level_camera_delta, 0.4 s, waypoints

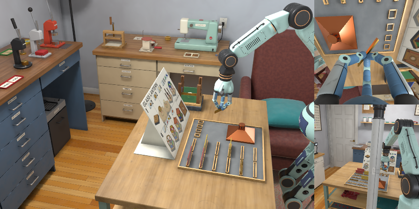R 314 785 1424, -3 100 0, -68 -2 73, 1, tips 0 -9 147, 4 6 146, -7 5 144. Base. Camera 1780, 0 48 88, 100 0 0

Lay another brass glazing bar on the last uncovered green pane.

R454462637500546502499t500513493i487488490m512493493 B500500500
